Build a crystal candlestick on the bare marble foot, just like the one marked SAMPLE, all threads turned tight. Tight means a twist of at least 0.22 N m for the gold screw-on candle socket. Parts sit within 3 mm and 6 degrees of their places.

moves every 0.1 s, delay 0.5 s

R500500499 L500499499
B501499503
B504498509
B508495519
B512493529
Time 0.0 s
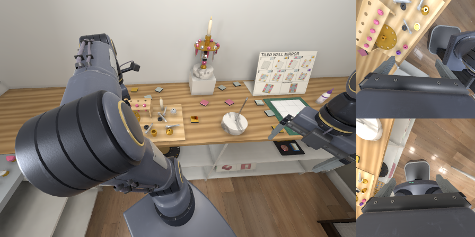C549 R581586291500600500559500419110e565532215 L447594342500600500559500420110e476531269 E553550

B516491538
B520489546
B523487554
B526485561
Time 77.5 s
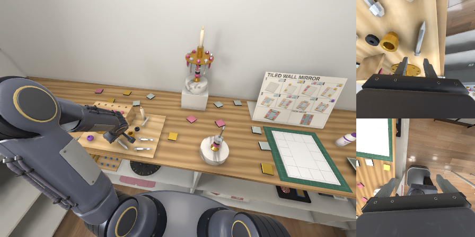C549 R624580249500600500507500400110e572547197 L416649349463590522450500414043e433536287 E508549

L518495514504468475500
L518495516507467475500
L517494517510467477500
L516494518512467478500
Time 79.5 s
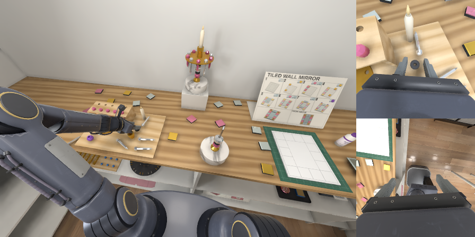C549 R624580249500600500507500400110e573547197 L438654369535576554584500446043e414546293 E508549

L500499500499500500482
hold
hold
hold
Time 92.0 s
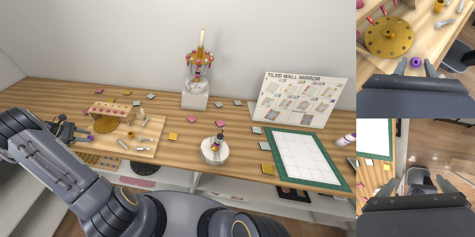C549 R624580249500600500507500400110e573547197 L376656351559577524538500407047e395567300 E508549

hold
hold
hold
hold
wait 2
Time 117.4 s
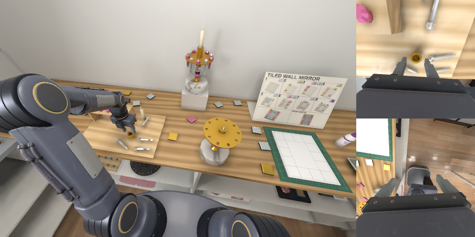C549 R624580249500600500507500400110e572547197 L432647355500600500597500476048e432539294 E508549

L500513499500501500500
L500519499
L499520500
L499515500
L500507499
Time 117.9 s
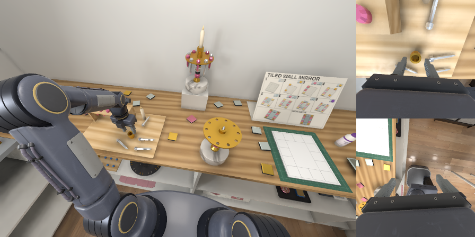C549 R624580249500600500507500400110e572547197 L433649355500600500597500476048e432540294 E508549

L500501499
hold
hold
L500499500500500500479
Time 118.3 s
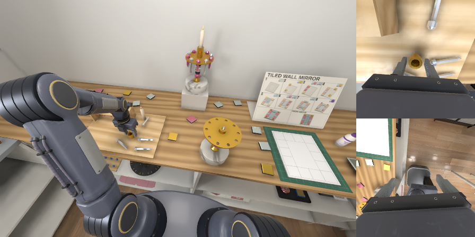C549 R624580249500600500507500400110e572547197 L433656355500600500597500475048e433542299 E508549

hold
hold
L499500499
hold
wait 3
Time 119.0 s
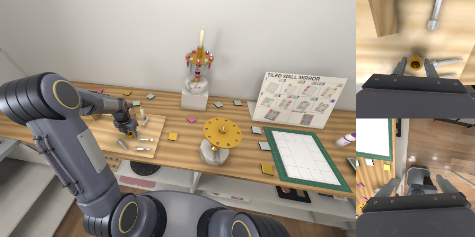C549 R624580249500600500507500400110e572547197 L433656355500600500597500475048e433542300 E508549

L500500499500500500490
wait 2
L500488499
L500476499
L503468499500499500500
L510466498500496500500
L527469494500490500500
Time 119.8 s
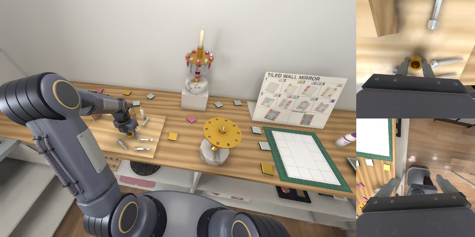C549 R624580249500600500507500400110e572547197 L433656355500600500597500475034e433542300 E508549

L543474490500485500500
L554474488500481500500
L558473487499479499500
L560473487499479499500
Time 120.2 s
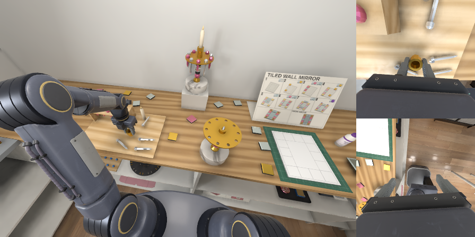C549 R624580249500600500507500400110e572547197 L434646354500600500597500476034e433538292 E508549

L561472487500478500500
L560472487500478500500
L559473487500479499500
L559473487500479499500
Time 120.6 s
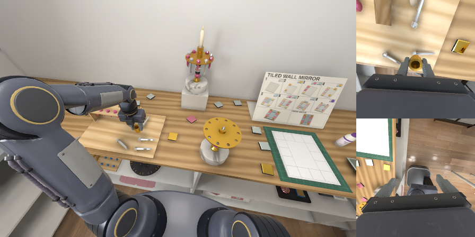C549 R624580249500600500507500400110e572547197 L456633350500600500600500504034e437535285 E508549

L560472487500478499500
L560473487500478500500
L560473487500478500500
L559473487500479499500
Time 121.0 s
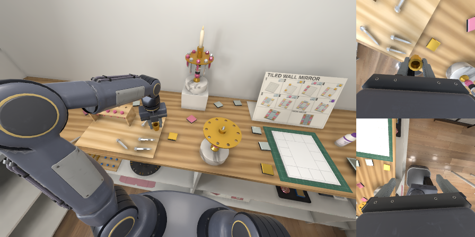C549 R624580249500600500507500400110e572547197 L480622345499600500595500532034e443533283 E508549

L560472487500478499500
L559473487500478500500
L556475488500480500500
L549479489500482499500
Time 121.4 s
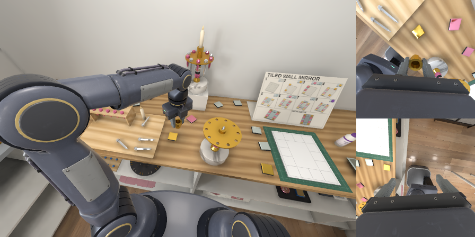C549 R624580249500600500507500400110e572547197 L506610339499600500580500561034e456533284 E508549

L535487492500486499500
L521499495500492499500
L510509498500496499500
L502509500
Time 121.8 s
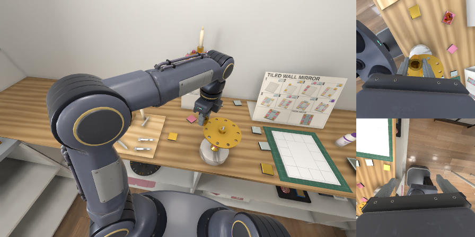C549 R624580249500600500507500400110e572547197 L532598333499600500556501583034e474536285 E508549

L499503500
hold
hold
hold
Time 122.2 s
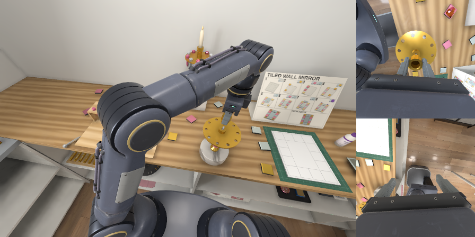C549 R624580249500600500507500400110e572547197 L546595330500600500541500591034e483539285 E508549

hold
L498499500
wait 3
L498501499
L498503499
L498504499
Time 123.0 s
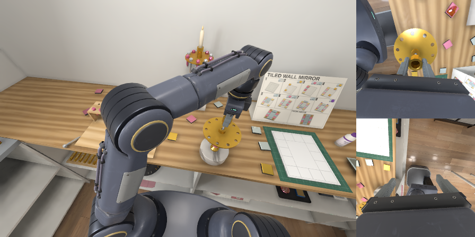C549 R624580249500600500507500400110e572547197 L546597331500600500540500592034e483539285 E508549

L498505499
L498505499
L499504499
L499505500
L499505500
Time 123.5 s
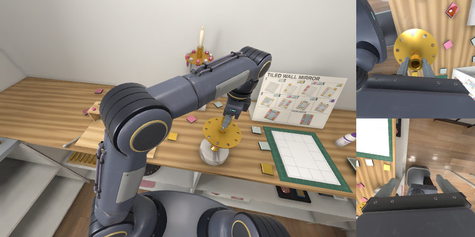C549 R624580249500600500507500400110e572547197 L546598330500600500540500592034e482539285 E508549

L498505499e503500496
L499505499e503500496
L498506499e502501499
L498506499e501501501
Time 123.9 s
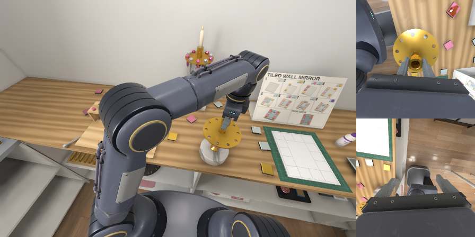C549 R624580249500600500507500400110e572547197 L546600330500600500540500592034e482539285 E508549

L498504499
L498499499
hold
hold
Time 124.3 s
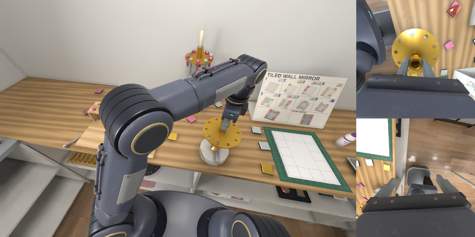C549 R624580249500600500507500400110e572547197 L546603330500600500540500592034e483539284 E508549

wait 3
L497499499500523500504
L497499499500546500500
L497499499500555500500
L498499499500555500500
L498499499500557500500
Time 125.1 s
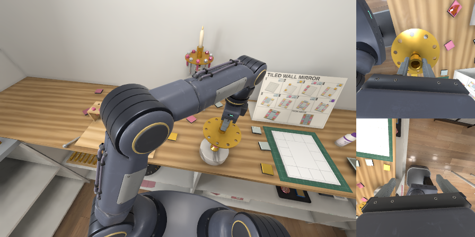C549 R624580249500600500507500400110e572547197 L546603331500600500540500592034e483539284 E508549

L497499499500556500500
L497499499500556500500
L497499499500556500500
L497499499500555500500
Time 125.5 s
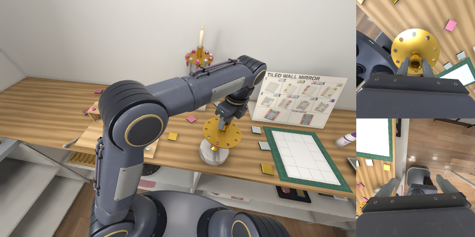C549 R624580249500600500507500400110e572547197 L546603331500600500591500541035e480539288 E508549

L497499499500556500500
L497500499500556500500
L497500499500557500500
L497500499500556500500
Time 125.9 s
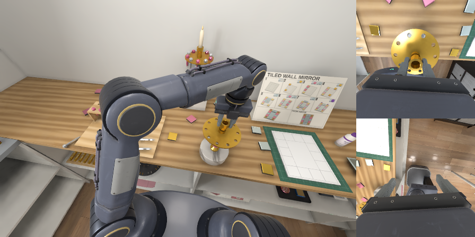C549 R624580249500600500507500400110e572547197 L546603331500600500591500459035e477540293 E508549

L497500499500555501500
L497500500500556501500
L497500500500555500500
L497500500500556500500
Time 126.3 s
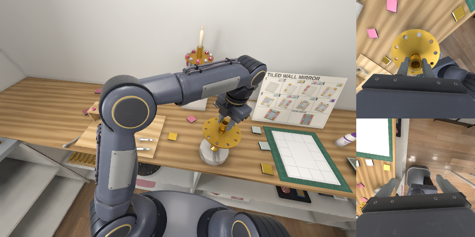C549 R624580249500600500507500400110e572547197 L546603330501600500522500402035e474542298 E508549

L496500500500556501500
L497500500500555501500
L496499500500556500500
L496499500500557500500
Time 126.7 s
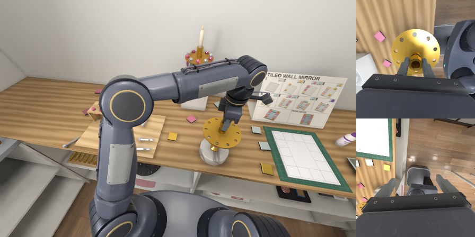C549 R624580249500600500507500400110e572547197 L546603330500600500451500413035e473544302 E508549

L497499500500557500500
L497500500500557501500
L497499500500552500500
L497499500500532500500
